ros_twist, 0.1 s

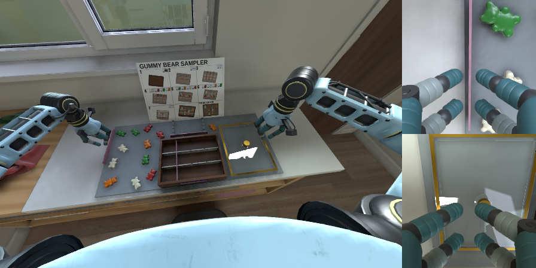R 395 -294 160, 0 0 -100, -2 100 0, 11, tips 19 -13 131, 19 14 131, -19 13 131, -19 -14 131. L 494 401 72, 0 0 -100, 1 -100 0, 12, tips 19 14 131, 19 -14 131, -19 -14 131, -19 14 131. Base. Camera 124 -8 594, 56 -6 -83, -11 -99 0

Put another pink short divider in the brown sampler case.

right_twist: {linear: {x: 0.000, y: 0.000, z: 0.000}, angular: {x: 0.00, y: 0.00, z: 0.00}}
right_gripper: {position: 0.011}
right_thumb: {thumb_x: 0.000, thumb_y: 0.000, thumb_z: 0.000}
right_index: {index_x: 0.000, index_y: 0.000, index_z: 0.000}
right_middle: {middle_x: 0.000, middle_y: 0.000, middle_z: 0.000}
right_ring: {ring_x: 0.000, ring_y: 0.000, ring_z: 0.000}
left_twist: {linear: {x: 0.006, y: 0.000, z: -0.033}, angular: {x: 0.00, y: 0.00, z: 0.00}}
left_gripper: {position: 0.013}
left_thumb: {thumb_x: 0.000, thumb_y: 0.000, thumb_z: 0.000}
left_index: {index_x: 0.000, index_y: 0.000, index_z: 0.000}
left_middle: {middle_x: 0.000, middle_y: 0.000, middle_z: 0.000}
left_ring: {ring_x: 0.000, ring_y: 0.000, ring_z: 0.000}
cmd_vel: {linear: {x: 0.000, y: 0.000}, angular: {z: 0.00}}
